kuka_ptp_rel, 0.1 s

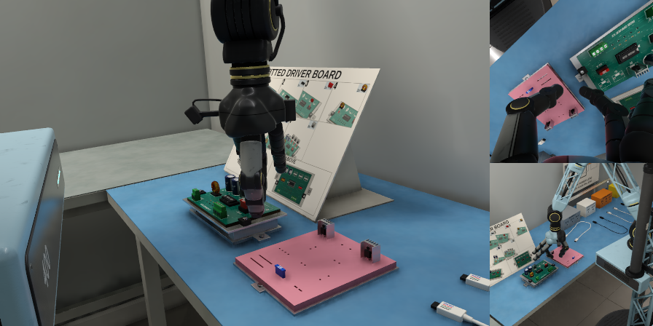R joints -23 27 14 131 -17 23 -9, 446 278 868, 0 0 -100, 49 87 0, 29, tips 0 -27 176, 30 125 157, 0 25 178, -30 124 157. Torso joints 489. Camera 210 -304 1098, 34 90 -27, 93 -37 -7

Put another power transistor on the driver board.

PTP_REL {A1 -0.68, A2 -0.34, A3 -2.89, A4 0.28, A5 3.29, A6 -0.29, A7 6.75}
GRIP(29.2)
